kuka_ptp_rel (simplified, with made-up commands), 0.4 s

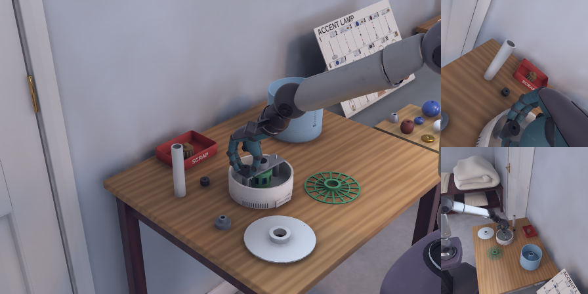R joints -16 15 -4 106 -10 23 19, 551 117 94, -1 3 -100, 100 5 -1, 29, tips 15 25 124, 23 68 125, 6 69 126, -10 41 66, -21 39 59. Torso joints 488. Base. Camera -273 967 867, 63 -59 -52, -69 -72 -2

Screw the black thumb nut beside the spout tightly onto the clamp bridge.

PTP_REL {A1 26.47, A2 5.41, A3 23.93, A4 -4.16, A5 22.61, A6 8.14, A7 -50.20}
GRIP(28.5)
